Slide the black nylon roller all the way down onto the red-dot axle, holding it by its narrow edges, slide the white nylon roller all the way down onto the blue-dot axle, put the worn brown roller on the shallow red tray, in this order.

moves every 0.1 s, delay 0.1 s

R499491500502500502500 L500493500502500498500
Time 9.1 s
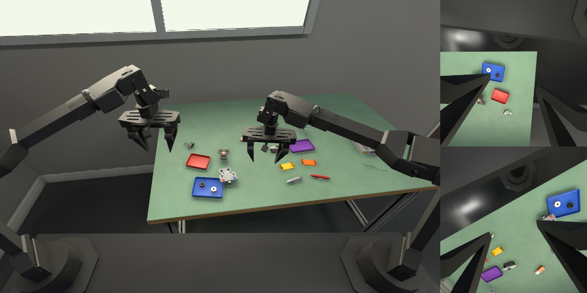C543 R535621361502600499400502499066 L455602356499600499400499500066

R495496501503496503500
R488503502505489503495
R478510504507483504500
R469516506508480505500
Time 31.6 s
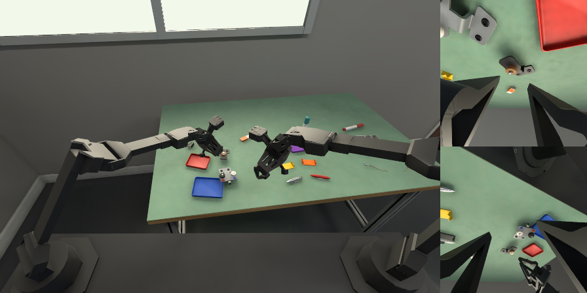C543 R537642367477595522441505419066 L499661415541581542428500570041

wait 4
L511488511503500496500
L520490515502500496500
L524493516
L523496514501500497497
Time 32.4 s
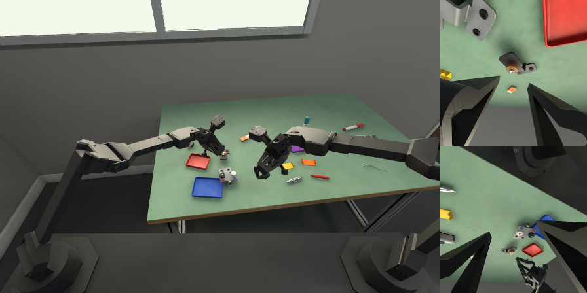C543 R537642367477595522441505419066 L502662417542580542428501570041

L517500509501500497497
L513503504501500497496
L509504502
L508502502502500498497
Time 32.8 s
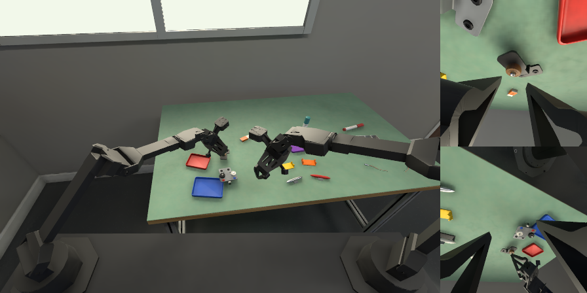C543 R537642367477595522441505419066 L505667419542581541428502569036

L508498502
L508494502
L508489502502501497500
hold
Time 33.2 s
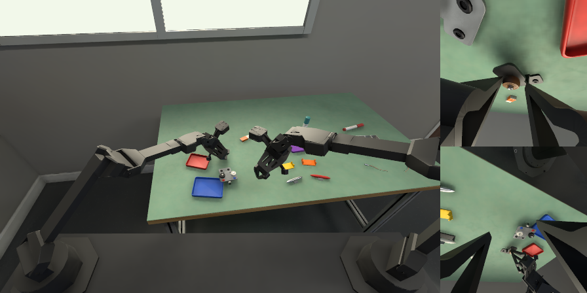C543 R537642367477595522441505419066 L505672419541582541428501569033

hold
hold
L506484503
L506484503503500497467
hold
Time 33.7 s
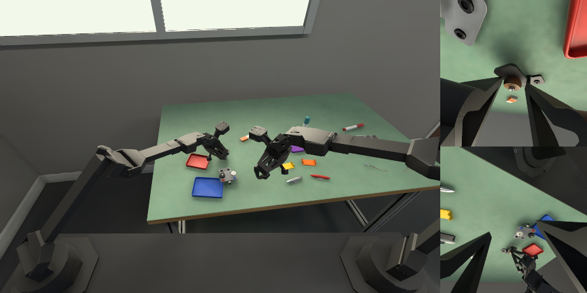C543 R537642367477595522441505419066 L506672419542581541428502569033

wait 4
L507470507504500495500
L510457508506500493500
L510451509
L510448509
L509443509
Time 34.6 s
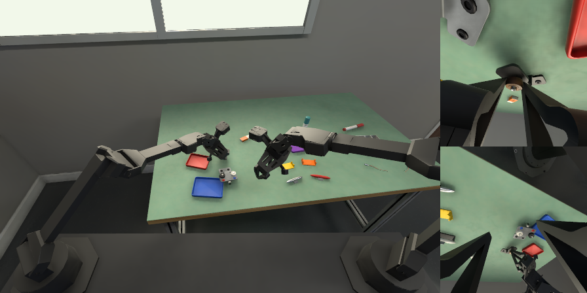C543 R537642367477595522441505419066 L506672419542581540428502570023

L506440508
L496441507507500494500
L482446505506499495500
L462462502505497496500
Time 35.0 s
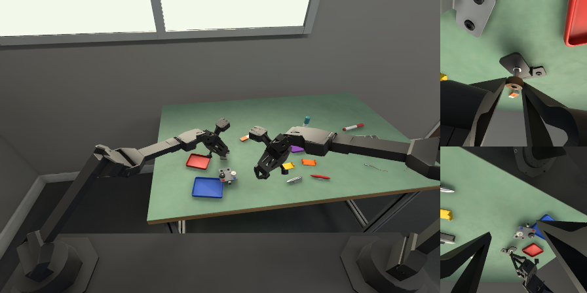C543 R537642367477595522441505419066 L507666419543580541429502570023

L447475502504495497500
L440481501503493497500
L443483499503492497500
L451487497503492497500
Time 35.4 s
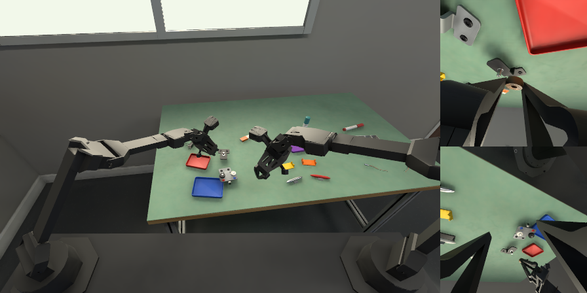C543 R537642367477595522441505419066 L493664417541580543426502567023

L461492496503493497500
L474500497503495498500
L484506500503496498500
L493505502503498498500
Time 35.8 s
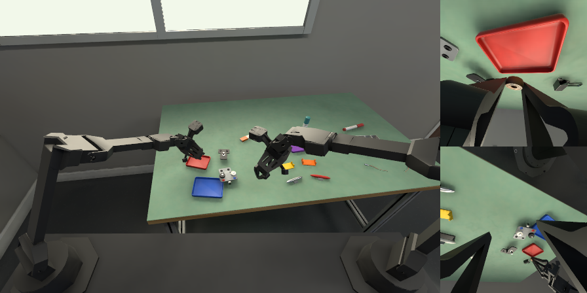C543 R537642367477595522441505419066 L478669415538581546421502562023

L498503503502499498500
L499501504
hold
L499496504
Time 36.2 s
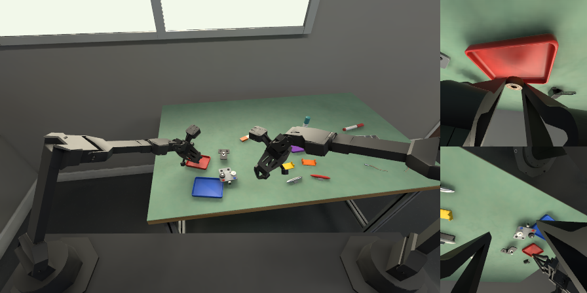C543 R537642367477595522441505419066 L477673414538580547420502561023

hold
hold
L500497504502500500500
L500501504
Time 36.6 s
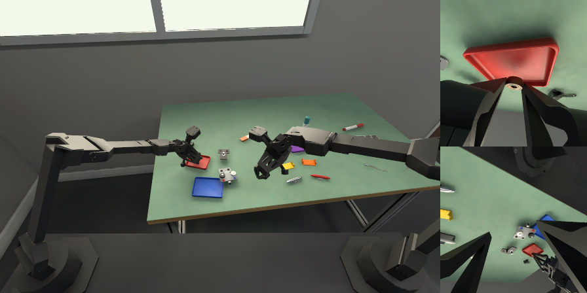C543 R537642367477595522441505419066 L477673414538580546420502561023

L500504504
L501503504
L501501504
L501499503
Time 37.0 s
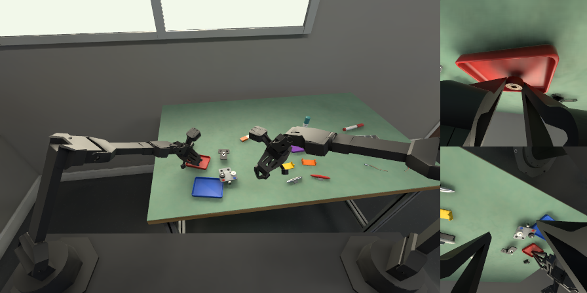C543 R537642367477595522441505419066 L476676414537580547421501561023

L501497503
hold
hold
L502485505503500498500
L503476507504500498515
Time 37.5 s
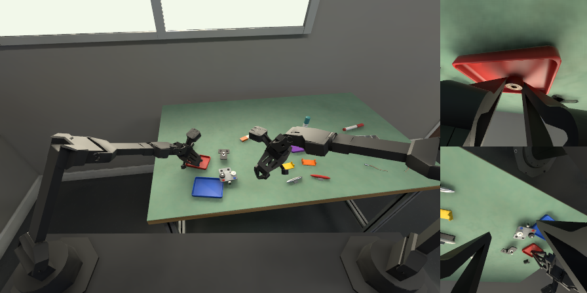C543 R537642367477595522441505419066 L476677415537580547421501561023

L503474508
hold
L504474508504500497500
L505472508
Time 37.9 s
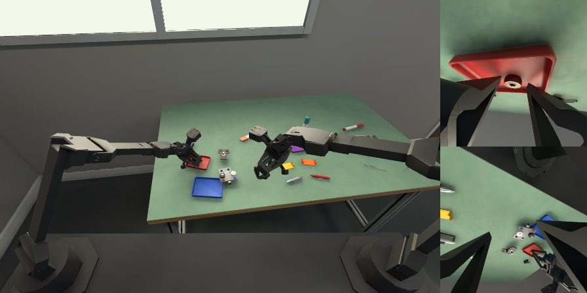C543 R537642367477595522441505419066 L476677414536580547421500561038

L502464505
L499452501504500496505
L492439492
L486432484504499497514
L481433479
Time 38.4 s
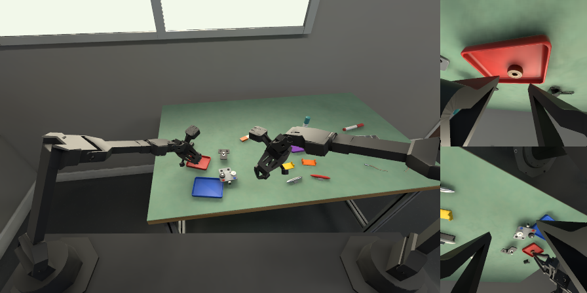C543 R537642367477595522441505419066 L475671413537580547421501561043

L480440478503499498511
L483452481
L488462486
L493471493
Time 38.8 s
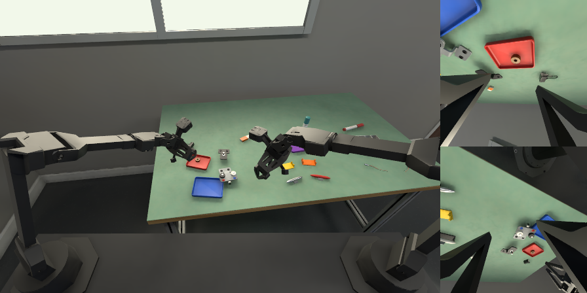C543 R537642367477595522441505419066 L469656406537580548421500561066

hold
hold
hold
hold
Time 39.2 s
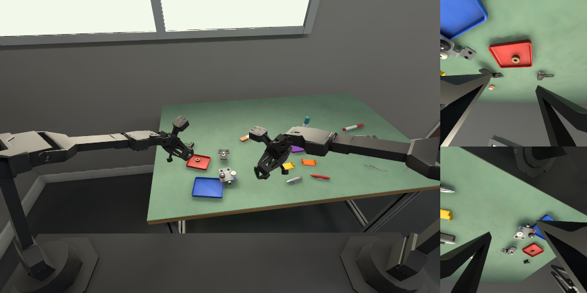C543 R537642367477595522441505419066 L467654403537580548420501561066

hold
hold
hold
hold
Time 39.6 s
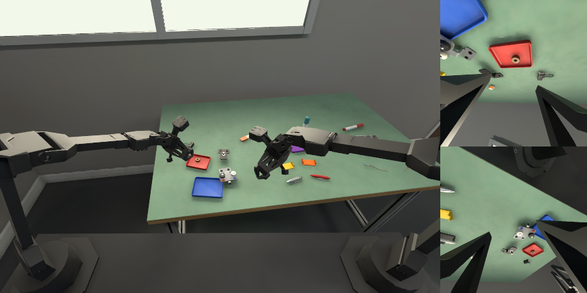C543 R537642367477595522441505419066 L467654403537580548420501561066

hold
hold
hold
hold
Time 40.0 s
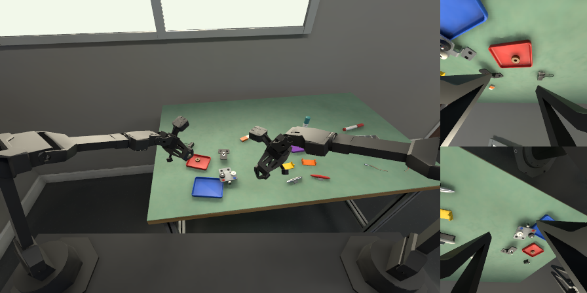C543 R537642367477595522441505419066 L467654403537580548420501561066

done
